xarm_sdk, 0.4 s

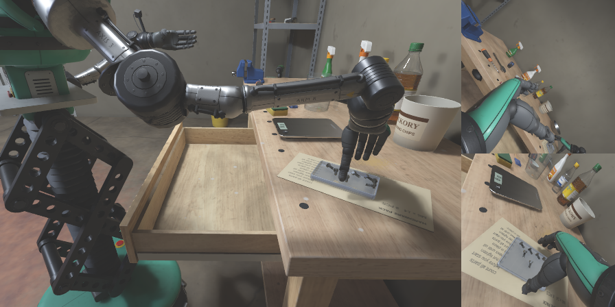R 392 -666 208, 1 -1 -100, 98 19 1, 96, tips 16 -9 124, 21 103 125, 4 103 125, -13 104 122, -28 103 103. L 478 68 450, -3 -99 12, -100 3 4, 96, tips 15 12 123, 21 -106 124, 4 -106 125, -13 -107 122, -28 -104 102. Camera -116 -799 472, 63 62 -47, 71 -71 1
right.set_servo_cartesian([392.4, -666.4, 207.5, 179.6, 0.9, 100.8])
right.set_gripper_position(850)
right.move_thumb(15.6, -9.4, 123.9)
right.move_index(21.2, 102.8, 125.2)
right.move_middle(4.1, 103.1, 125.0)
right.move_ring(-12.5, 103.8, 121.6)
right.move_little(-28.0, 102.6, 103.2)
left.set_servo_cartesian([478.0, 68.4, 449.9, 18.0, -82.6, 70.2])
left.set_gripper_position(850)
left.move_thumb(15.0, 12.0, 123.1)
left.move_index(21.1, -105.6, 124.2)
left.move_middle(4.0, -106.2, 125.3)
left.move_ring(-12.6, -106.9, 121.5)
left.move_little(-28.1, -104.4, 102.2)

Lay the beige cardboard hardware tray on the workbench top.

right.set_servo_cartesian([359.0, -627.1, 269.2, 172.8, 11.7, 100.1])
right.move_index(21.1, 103.0, 125.2)
right.move_middle(4.1, 103.3, 125.0)
right.move_ring(-12.5, 104.1, 121.6)
right.move_little(-28.0, 102.9, 103.6)
left.set_servo_cartesian([477.5, 68.6, 450.1, 17.7, -82.5, 70.5])
